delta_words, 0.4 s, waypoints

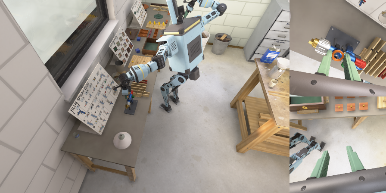R 488 917 1923, -33 94 2, 3 -1 100, 40. L -151 1060 813, -1 100 3, -5 -3 100, 27. Base. Camera 2079, 0 79 61, 100 -1 0

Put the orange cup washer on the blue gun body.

R left 1 up 1 away 1 L right 16 down 12 tipnear 1 tipright 1 close 5 B499500500
